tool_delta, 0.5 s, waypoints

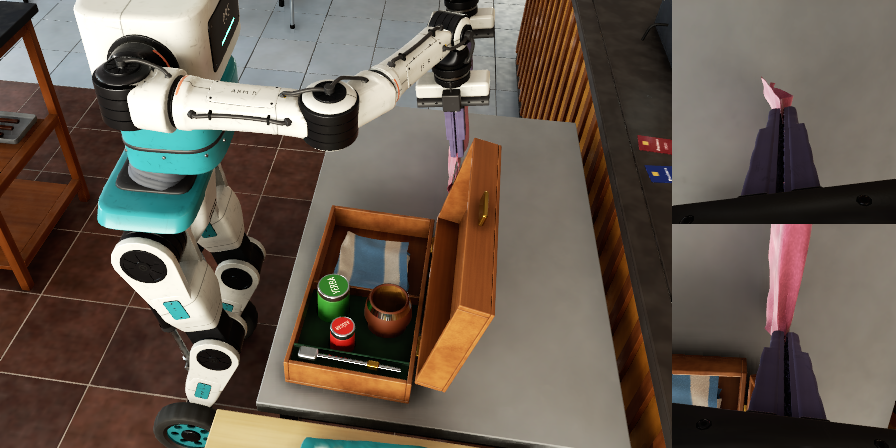R 242 801 1046, 18 98 2, 96 -18 -20, 2. L 290 801 1277, 16 98 -9, 96 -18 -20, 2. Base. Camera 973, 0 69 72, 100 0 0

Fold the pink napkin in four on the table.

R489543519498499500498 L501544519498500500498 B500500500
